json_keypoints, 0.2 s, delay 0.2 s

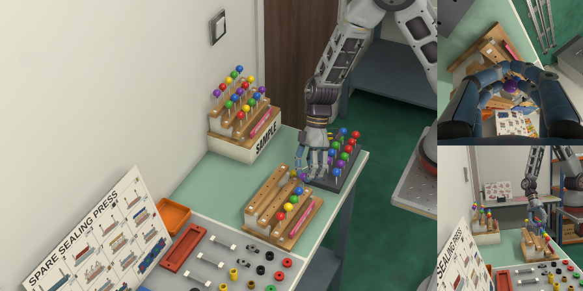R 593 242 122, -12 50 -86, -77 50 40, 0, tips 18 -6 146, 18 7 146, -18 19 146, -18 -19 146. Base. Camera 158 1352 1350, 41 -61 -68, -86 -51 -7
{"arm": {"points": [606.9, 181.5, 225.0, 600.6, 236.8, 118.2, 585.2, 246.8, 126.2], "thumb": [18.3, -6.1, 145.8], "index": [18.4, 7.0, 145.7], "middle": [-18.4, 18.8, 146.5], "ring": [-18.4, -18.8, 146.5]}, "base": [0.0, 0.0, 0.000]}

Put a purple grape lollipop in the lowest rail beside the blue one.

{"arm": {"points": [609.0, 186.0, 225.0, 602.8, 241.4, 118.2, 587.4, 251.3, 126.1], "thumb": [18.3, -4.1, 144.9], "index": [18.4, 3.6, 144.2], "middle": [-18.4, 13.7, 144.9], "ring": [-18.4, -13.8, 144.9]}}
